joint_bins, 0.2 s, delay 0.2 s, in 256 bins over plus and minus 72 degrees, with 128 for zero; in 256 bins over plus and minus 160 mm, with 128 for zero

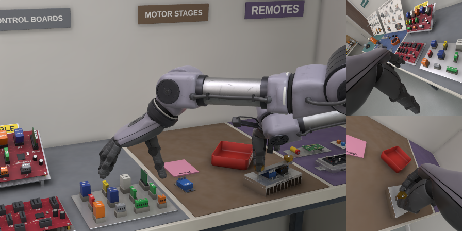R joints -4 -6 77 -44 -76 100, 361 -331 938, -1 0 -100, 4 -100 0, 18, tips 15 30 124, 22 62 125, 5 63 126, -12 41 58, -27 39 53. L joints 30 -17 54 157 49 -167, 623 -17 1036, 0 0 -100, -100 0 0, 96, tips 15 12 123, 26 -105 124, 5 -106 125, -16 -106 122, -40 -102 103. Torso joints 739. Base. Camera 386 926 1483, 16 -94 -32, -99 -17 2

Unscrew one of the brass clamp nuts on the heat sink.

120 135 137 151 149 83 7 128 128 128 128 128 128 128 128 128 128 128 128 128 128 128 128 128 128 128 128 128 255 128 128 128 128 128 128 128 128 128 128 128 128 128 128 128 128 128 128 128
